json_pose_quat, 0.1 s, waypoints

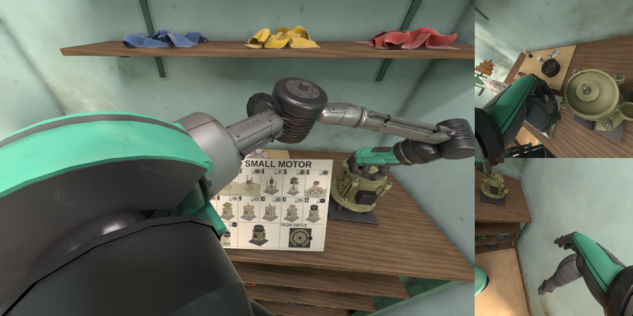R 259 -376 481, 0 0 -100, 99 14 0, 96, tips 15 -12 123, 21 106 124, 4 106 125, -13 107 122, -28 104 102. L 571 180 206, 4 -1 -100, 13 -99 1, 0, tips 18 -35 106, 19 -56 108, 7 -45 63, -10 -43 56, -22 -42 51. Base. Head 57 39. Camera 50 71 587, 42 65 -63, 84 -55 -1
{"right": {"position": [0.259, -0.376, 0.481], "rotation": [0.001, 0.657, 0.754, 0.002], "gripper": 0.096, "thumb": [0.015, -0.012, 0.123], "index": [0.021, 0.106, 0.124], "middle": [0.004, 0.106, 0.125], "ring": [-0.013, 0.107, 0.122], "little": [-0.028, 0.104, 0.102]}, "left": {"position": [0.571, 0.180, 0.206], "rotation": [0.004, 0.998, 0.067, 0.019], "gripper": 0.000, "thumb": [0.018, -0.035, 0.106], "index": [0.019, -0.056, 0.108], "middle": [0.007, -0.045, 0.063], "ring": [-0.010, -0.043, 0.056], "little": [-0.022, -0.042, 0.051]}, "base": [0.000, 0.000, 0.000], "head": [0.993, 0.681]}

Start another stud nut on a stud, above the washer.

{"left": {"position": [0.577, 0.179, 0.198], "rotation": [0.002, 0.998, 0.067, 0.014], "thumb": [0.018, -0.040, 0.104], "index": [0.020, -0.053, 0.106], "ring": [-0.010, -0.041, 0.057]}, "head": [0.979, 0.681]}
